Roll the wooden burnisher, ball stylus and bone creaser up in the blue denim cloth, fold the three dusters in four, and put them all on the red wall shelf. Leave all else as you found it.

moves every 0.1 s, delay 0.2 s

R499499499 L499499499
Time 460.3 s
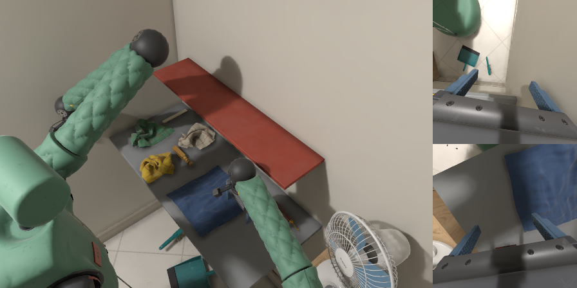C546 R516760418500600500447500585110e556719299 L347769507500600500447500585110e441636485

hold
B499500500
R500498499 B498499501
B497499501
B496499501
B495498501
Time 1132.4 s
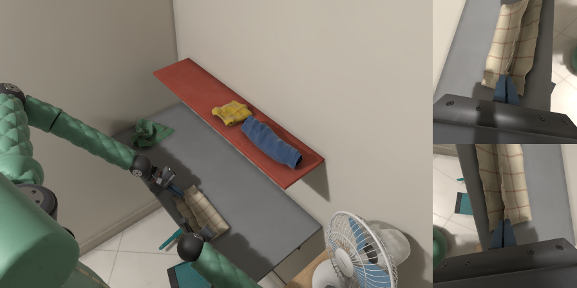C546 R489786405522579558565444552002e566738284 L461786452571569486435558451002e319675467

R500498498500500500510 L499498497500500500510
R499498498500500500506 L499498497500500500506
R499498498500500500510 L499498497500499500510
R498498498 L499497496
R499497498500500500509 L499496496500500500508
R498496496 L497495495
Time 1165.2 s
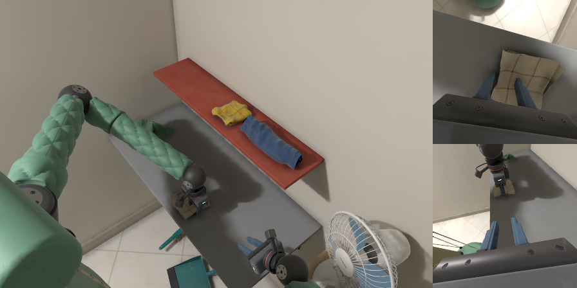C546 R519753383447553566578500563028e582711226 L474788438497600504437495577043e369687482

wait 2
L500500499
L500502499
L499503499
L499503499
L499502498
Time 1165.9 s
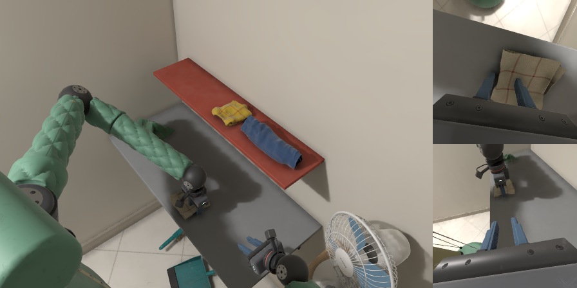C546 R519753383447553566578500563028e582711226 L475789438497600504437495577043e369688482

L500502498
L500498499
hold
hold
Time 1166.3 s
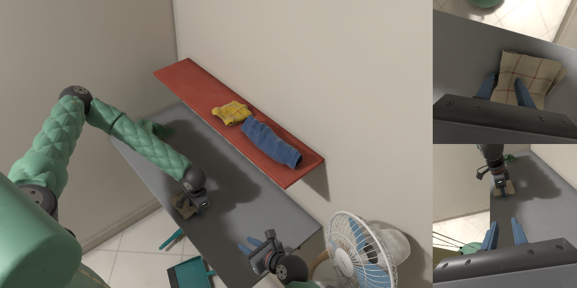C546 R519753383447553566578500563028e582711226 L474790438497600505437494577043e369688482

hold
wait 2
L499500498
hold
L500501499
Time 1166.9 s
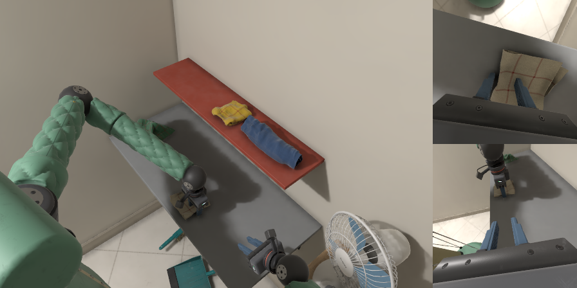C546 R519753383447553566578500563028e582711226 L474790438496600504437494577043e369688482

L500502499
L499502499500500500496
L498502500
L498502500500500500492
L498502501
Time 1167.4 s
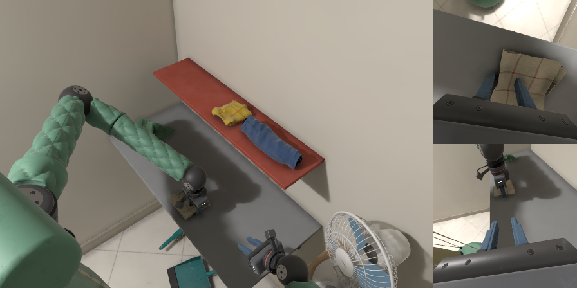C546 R519753383447553566578500563028e582711226 L474790438496600505437494577043e369688482

L498502500501500501495
L498502501
L498502500500500500496
L498502501500500500500
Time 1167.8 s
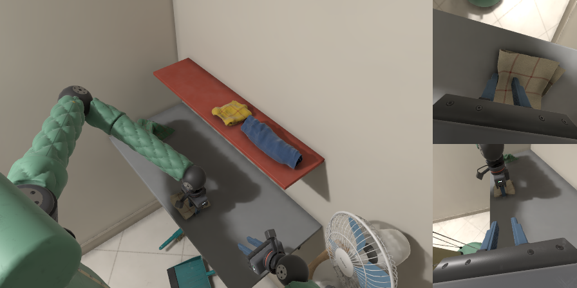C546 R519753383447553566578500563028e582711226 L474790439495600506437492577030e369688482

L497502501500500500496
L497502501501500500500
L498502501501500500496
L498502501
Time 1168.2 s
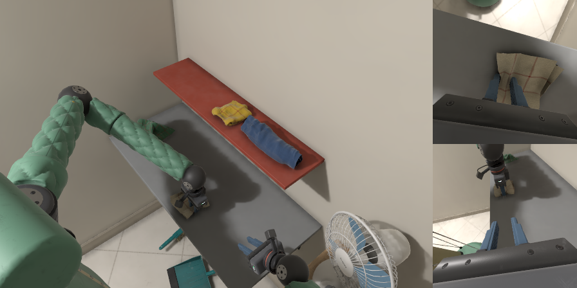C546 R519753383447553566578500563028e582711226 L473790440495600506437492577023e369688482

L498502500500500501500
L498502500
hold
hold
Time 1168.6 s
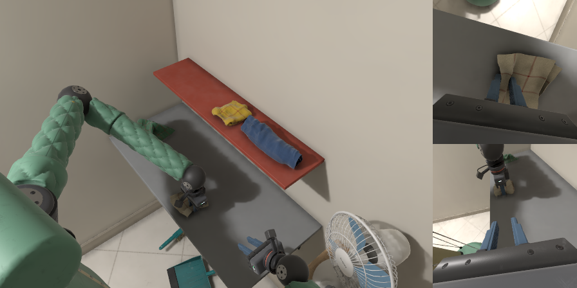C546 R519753383447553566578500563028e582711226 L473790440494600507437491577019e368688482

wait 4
L498502500500500500495
hold
L498502501501500500494
L498501501
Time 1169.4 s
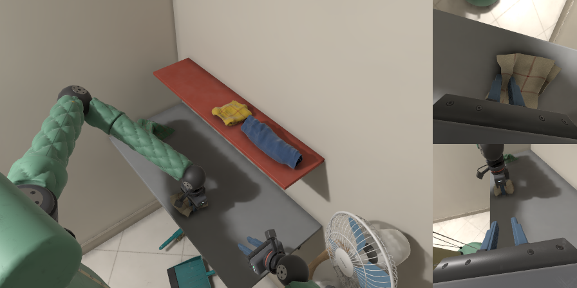C546 R519753383447553566578500563028e582711226 L473790440494600507437491577015e368688482

L497502501501500501497
L497502501
L497502501
L497501501501500501500
